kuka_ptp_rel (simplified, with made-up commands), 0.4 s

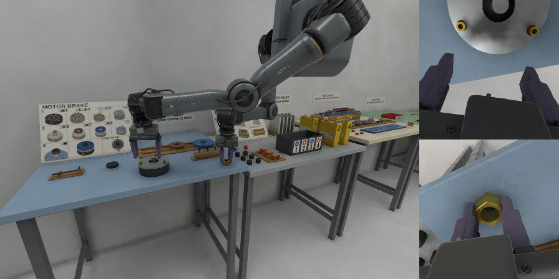R joints -6 1 -36 103 -18 -98 -40, 306 -6 864, 0 0 -100, 100 6 0, 30. L joints 45 -8 0 44 -36 -88 -54, 640 87 945, 0 -12 -99, -100 9 -1, 82. Torso joints 552. Base. Camera 474 829 1238, -10 -95 -31, -99 11 0

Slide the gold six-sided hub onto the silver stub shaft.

R: PTP_REL {A1 -0.74, A2 -2.52, A3 1.39, A4 6.47, A5 -0.19, A6 -7.58, A7 -1.90}
R: GRIP(20.0)
